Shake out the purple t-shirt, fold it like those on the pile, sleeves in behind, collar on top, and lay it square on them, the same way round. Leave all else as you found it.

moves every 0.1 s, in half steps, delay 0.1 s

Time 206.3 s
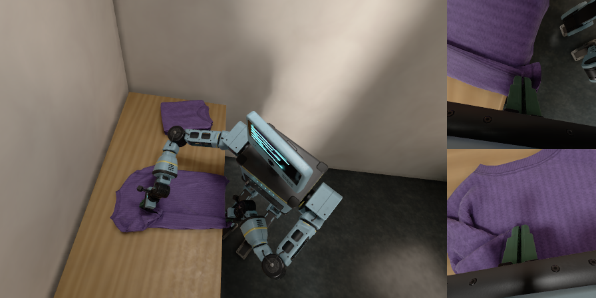C553 R438853402447585497494500600003e481784475 L561855387469595501595530505003e603793314

hold
hold
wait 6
R500500500500500500537
hold
hold
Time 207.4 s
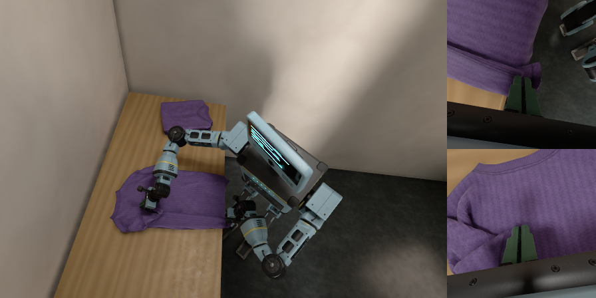C553 R438853402447585497494500600005e481785475 L561855387469595501595531504003e603793314

hold
hold
hold
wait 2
R500490500
R499472498
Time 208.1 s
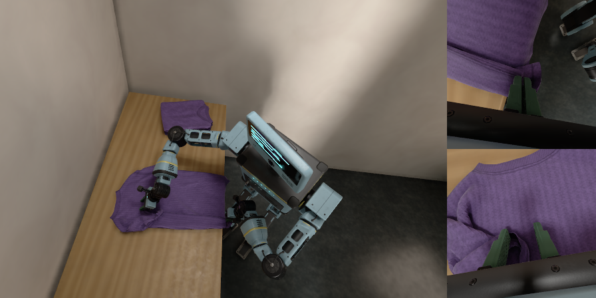C553 R438853402447585497494500600040e481785475 L561855387469595501595531504003e603793314

R497456495
R496450491501498502500
R491452475
R481456453499496503500
R472466435499494503500
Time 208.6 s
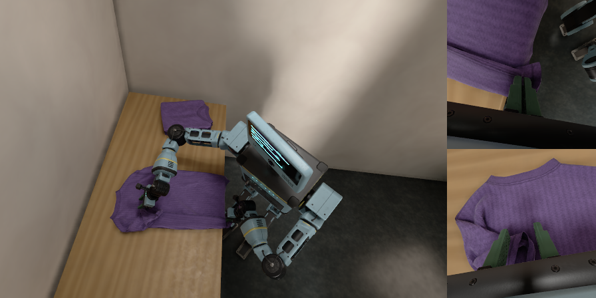C553 R437842399447584497494500600040e480782474 L561855387469595501595531504003e603793314

R467478428501494504500
R468486425501494504500
R470496429499494503500
R470508433499494503500
R470516433499492503500e504504433
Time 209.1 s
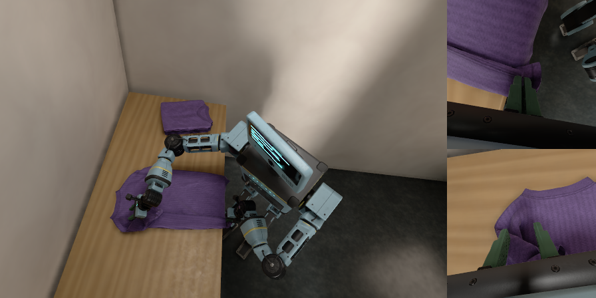C553 R429837380445583494488500599040e479783457 L561855387469595501595531504003e603793314

R476518442499492503500
R482518454499494503500
R489514472
R495508489
hold
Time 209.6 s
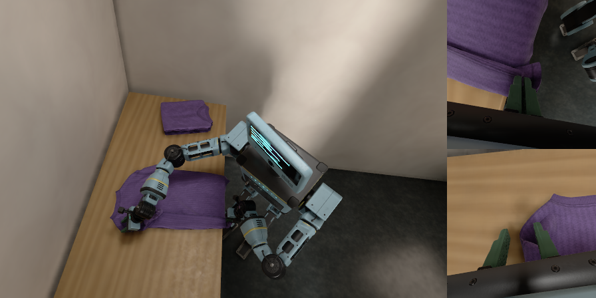C553 R423841366444582490483499598040e481785442 L561855387469595501595531504003e603794314

hold
R500506500500500500489
R499516498
R499526498
R497532499
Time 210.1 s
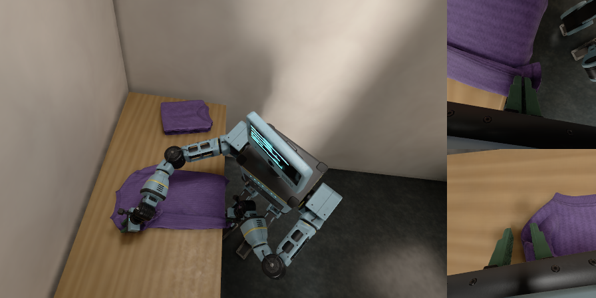C553 R422844365444582490483500598029e481786441 L561855387469595501595531504003e603794314

R499534498
R499534498
R499534498
R502534499
R503526501
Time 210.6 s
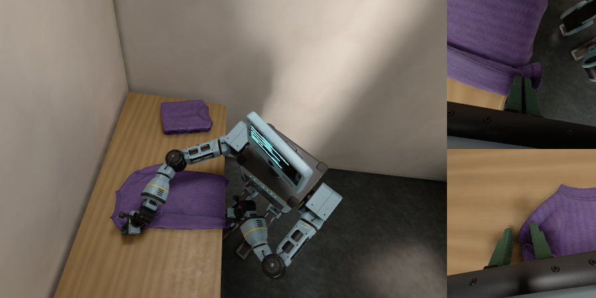C553 R422853365443582490483500598029e483790439 L561855387469595501595531504003e603794314

R501518502
R500510500
hold
hold
hold
R500500500500500500471
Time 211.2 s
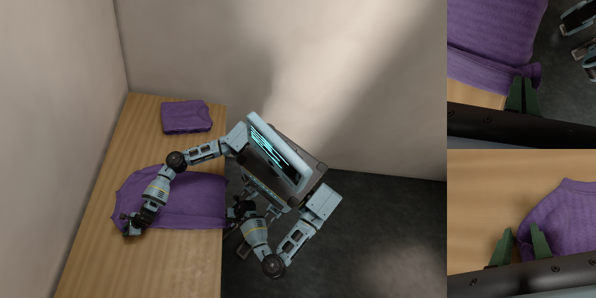C553 R422857365443582490483500598029e484792438 L561855387469595501595531504003e603794314

hold
hold
hold
hold
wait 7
R494494494 L500500500499502503500
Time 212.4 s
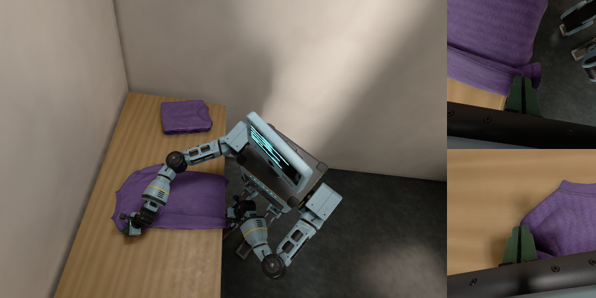C553 R422857365443582490483500598003e484792438 L561855387469595501595531504003e603794314

R488488489 L500500500499502506500
R483482485 L500502500499504510500
R477478484 L499502498499504513500
R473474489 L499500498499504513500
R472474497500502500500 L500500500500502514500
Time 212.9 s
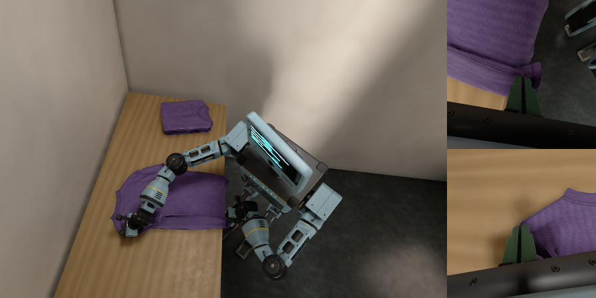C553 R418853362443582490483500598003e484790433 L561855387463593501593537502003e604794313

R469474508498504501500 L499502498500500514500
R471474514498504501500 L499504498500500514500
R477484523500504500500 L500502500500500514500
R482492527500504500500 L500502500500500514500
R489500534500504500500 L499502498499500513500
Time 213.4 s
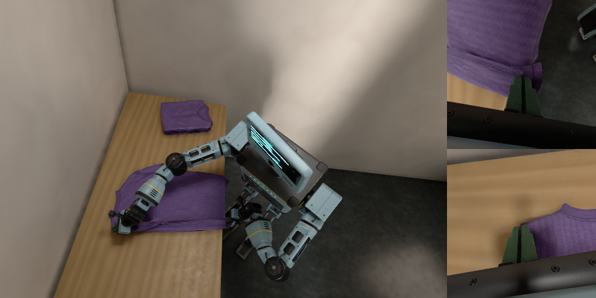C553 R411847365443582491485500599003e484787432 L561855387451587501587549501003e608797312

R495504539500506500500 L499502498500500512500
R496508541500506500500 L499502498502500513500
R498510537500506500500 L499502498500500514500
R501518531500506500500 L500502500500500514500
R501526528500506500500 L502502499502500513500
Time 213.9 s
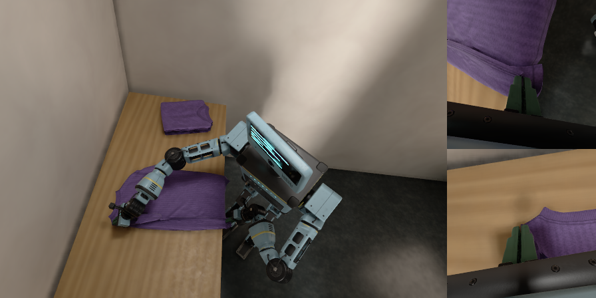C553 R409848375443582494490500600003e482788441 L561856386440580502580560501003e611800311

R503526522500506500500 L501502497500500512500
R503520515 L499500498500502507500
R502510506500502500500
hold
hold
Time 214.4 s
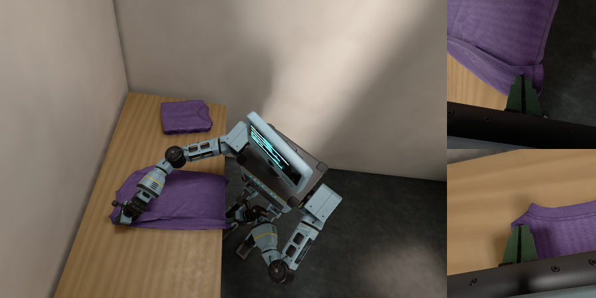C553 R410853380443582496494501600003e482790444 L561856386434575502575566501003e614802310

hold
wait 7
R501502494 L499502498499498506500
R501504487 L499502496499498510500
R502504482 L499504491502500513500
R503504479 L498506489501500516500e521504491
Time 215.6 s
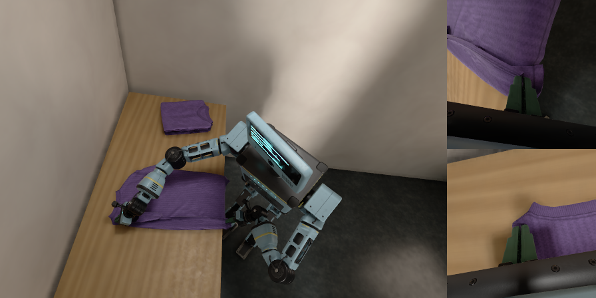C553 R410854378443582496494501600003e482790443 L561856386431572502572569501003e615803310

R504504481 L499504491500500514500e516504495
R503504486 L499502496499500510500
L501502497501500504500
hold
hold
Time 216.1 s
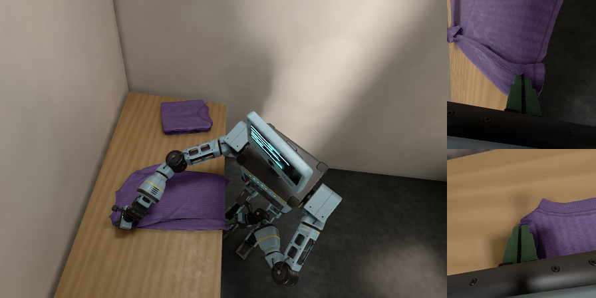C553 R411855374443582496494500600003e483791438 L560857384424565502565576502003e619805309

R500500500
hold
hold
hold
R499496503
R500492507
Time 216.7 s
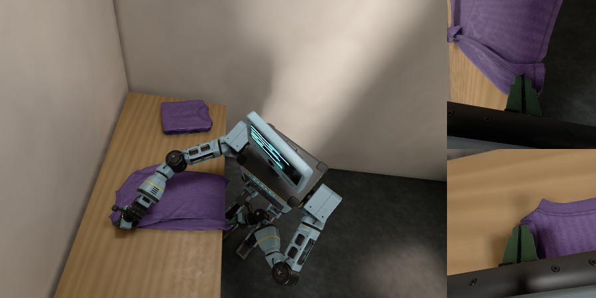C553 R411854374443582496494500600003e483791438 L560857384424565502565576502003e619805309

R499492513
R501494516
R502500518
R503504515e494494516
R502506513
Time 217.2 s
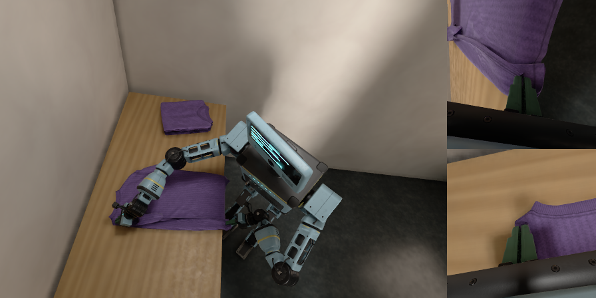C553 R411853378443582496494500600003e482790443 L560857384424565502565576502003e619805309

R501506509
R502506503
hold
hold
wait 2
R500500500500500500522 L500500500500500500527
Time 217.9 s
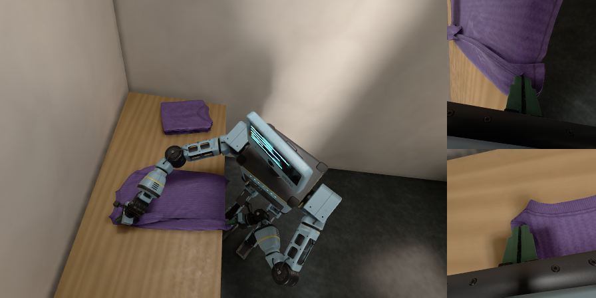C553 R412854380443582496494500600003e482789445 L560857384424565502565576502003e619805309

hold
hold
hold
hold
hold
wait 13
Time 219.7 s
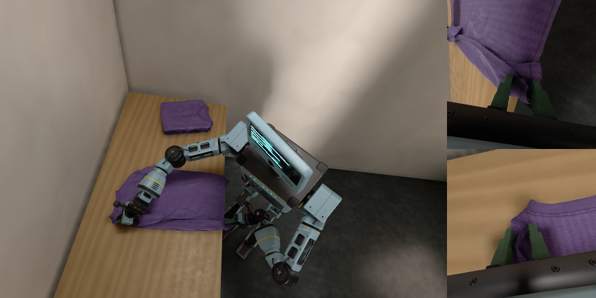C553 R412854380443582496494500600025e482789445 L560857384424565502565576502030e619805309

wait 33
R500494500 L506496498
R501478502 L521486498499500498500
R504462502 L528476499500500493500
R509448503 L525466498502498484500
R517446508 L516464495500498478500
R524448518 L506466491501498473500
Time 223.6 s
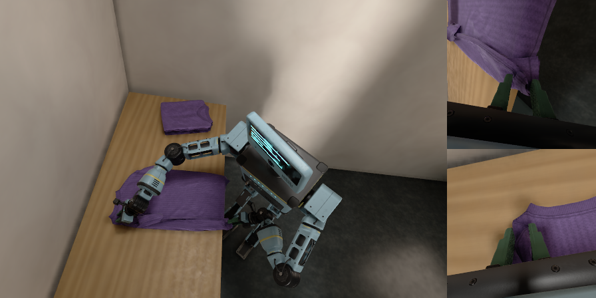C553 R413847380443582496494501600025e480786448 L565852383428569502569572502030e620802307

R529452526 L502468489502496470500
R534456530 L501468487502496470500
R537456531 L499470484503494472500e479448490
R537456531501498497500 L496472483503490476500
R540456531502496496500 L492472481504488481500
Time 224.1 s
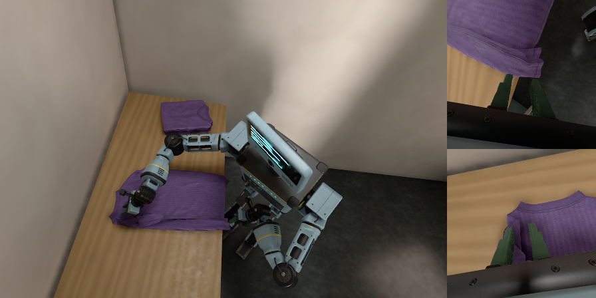C553 R422833387443582496494501600025e478781460 L566843380449586501586551506030e614790304

R541458530501494494500 L490474481506486484500
R543456532501494494500 L487474477506486484500
R545456532501496494500 L484474475505486485500
R547458536501496494500 L482476473505486485500
R549460537501496494500 L480478473505486485500
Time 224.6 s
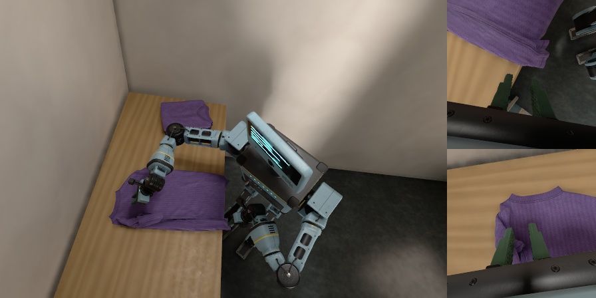C553 R434821395446584494490500599025e479775473 L563835374463593500591536520030e613782302

R545464532501496494500 L481482474506486487500
R536472526501496494500e508480533 L483486478505490489500
R524482518e505484523 L489490483503494493500
R510492508
hold
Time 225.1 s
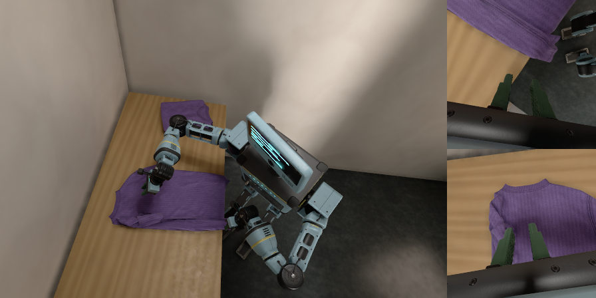C553 R445812404450586493486500599025e481770483 L559831368474597501592524531030e614777301

hold
R500500500
R500500500500500500512
R502506499498500497500
R505516497492500491500
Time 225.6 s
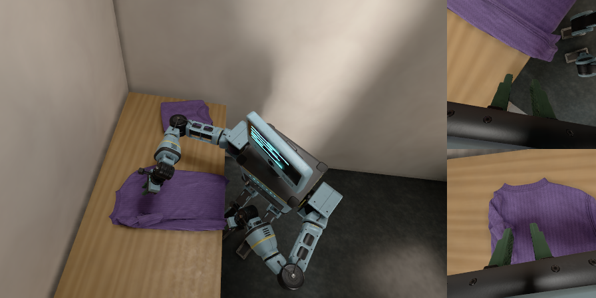C553 R445812404451587493486500599035e481770483 L559831368474597501592524531030e614777301

R509528496487500484500
R513538494482500480500
R515544490480502477500
R515546490480502477500
R516546492479500475500
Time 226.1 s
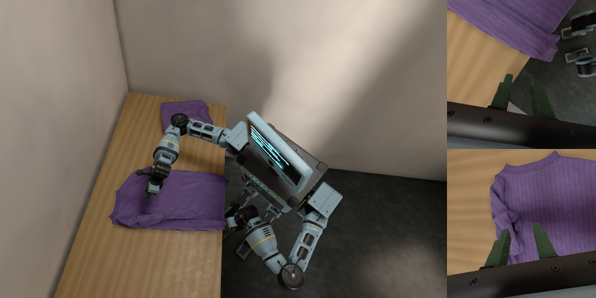C553 R448821402466592480489517598037e482772487 L559831368474597501592524531030e614777301

R518544491477500477500
R518542491479500478500
R516544492480500477500
R516544492479500475500
R516542492479502475500
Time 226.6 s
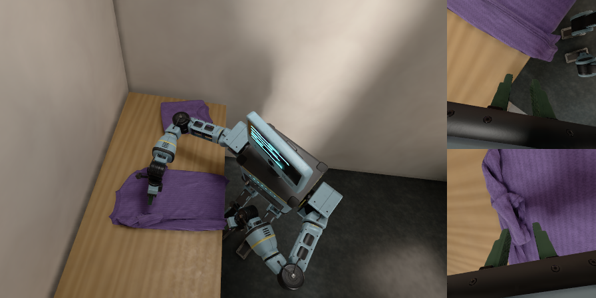C553 R453833399486591461495538592037e485774492 L559831368474597501592524531030e614777301

R514534493481502479500
R511526495487500484500
R506516498492500491500
hold
hold
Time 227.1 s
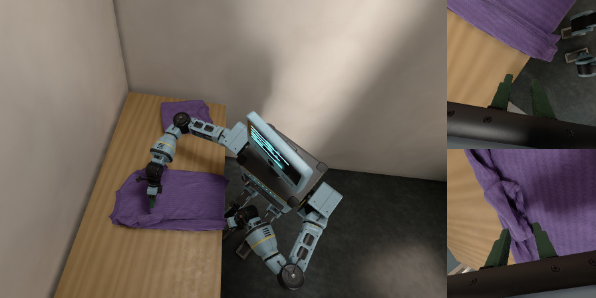C553 R455841398498586450503550586037e486776494 L559831368474597501592524531030e614777301

R501502497500500500508
R498510494498500501500
R496520491496500501500
R493528483493500500500
R492536477490500499500
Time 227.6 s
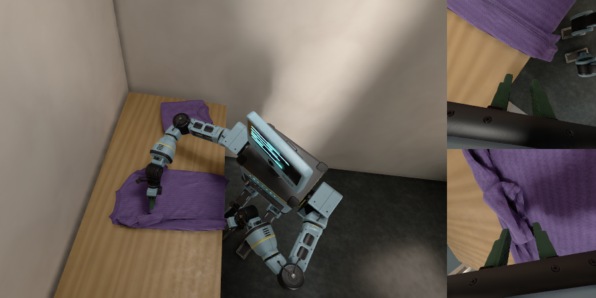C553 R455844396498585448503552585037e486777493 L559831368474597501592524531030e614777301

R492536469491500501500e492520474
R492532469493500500500e491516472
R494522473
R498516479
R500508488
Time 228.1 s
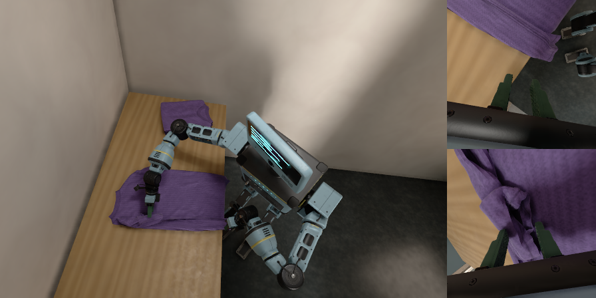C553 R453852389499582443503557582045e484782486 L559831368474597501592524531030e614777301

hold
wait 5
R500502500500500500490
R499504498500500500490
R499506498500500500490
R499506498500500500490
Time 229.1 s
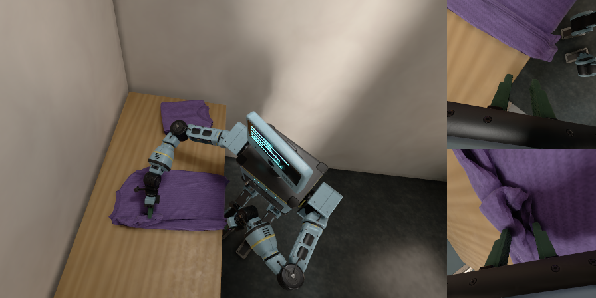C553 R453853388498582443503557582035e484783485 L559831368474597501592524531030e614777301

R500508500500500500490
R502508499500500500490
R502508499500500500490
R499504498500500500493
R499502498500500500493
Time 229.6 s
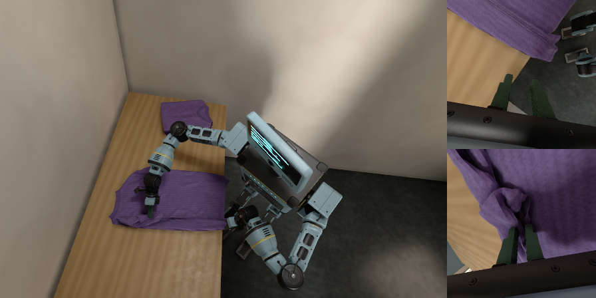C553 R453855388498582443503557582014e484784484 L559831368474597501592524531030e614777301

hold
R500502500500500500495
hold
hold
hold
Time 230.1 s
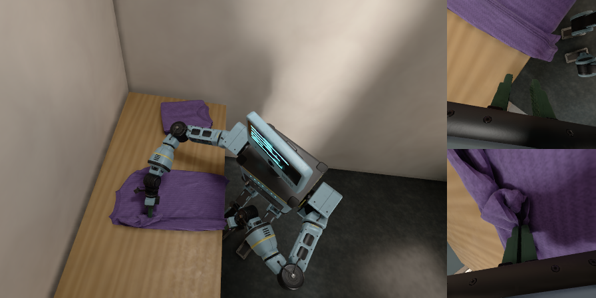C553 R452856387498582443503557582003e484784484 L559831368474597501592524531030e614777301

R501490504
R501480509
R498472516
R497470521
R498472526
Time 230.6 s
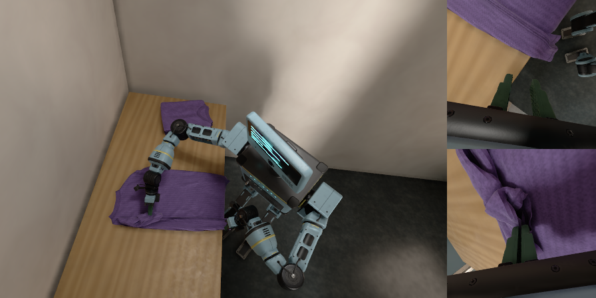C553 R452851390498582443503557582003e484782486 L559831368474597501592524531030e614777301

R497478528
R498484530
R499486534
R496490538
R496492541
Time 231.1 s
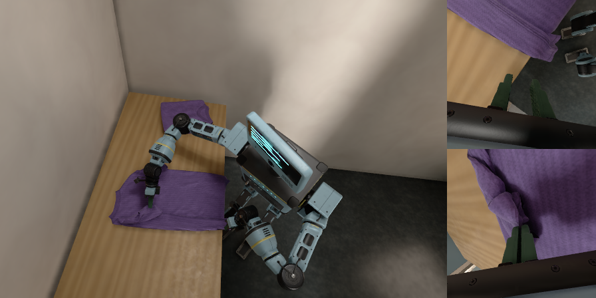C553 R452846398498582442503558582003e486777494 L559831368474597501592524531030e614777301

R497496535
R498498526
R499500513
hold
R500500500
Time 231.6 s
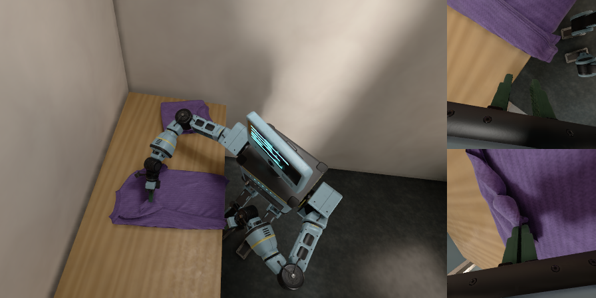C553 R451845405498582443503557582003e489774499 L559831368474597501592524531030e614777301

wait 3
R497502507
R494506513
R492510520
R489514524
R488516525
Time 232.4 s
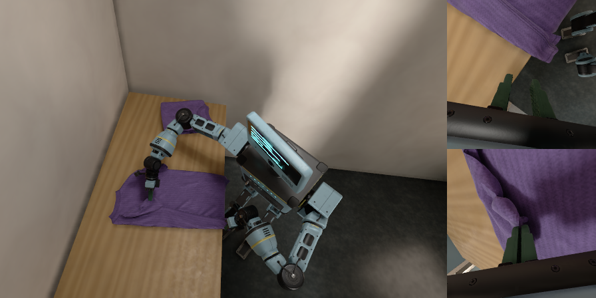C553 R450846409498582443503557582003e489774500 L559831368474597501592524531030e614777301

R490518521
R490522518
R491522515
R493520512
R494516509
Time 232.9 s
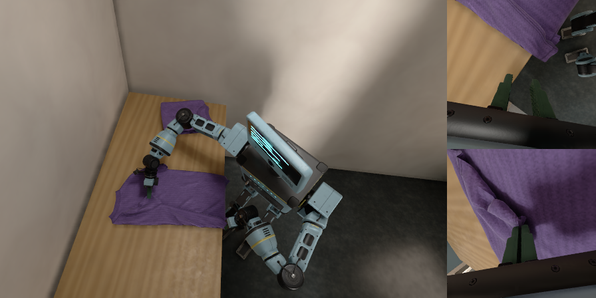C553 R447852414498582443503557582003e490774501 L559831368474597501592524531030e614777301

hold
hold
hold
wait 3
R500502500500500500513
hold
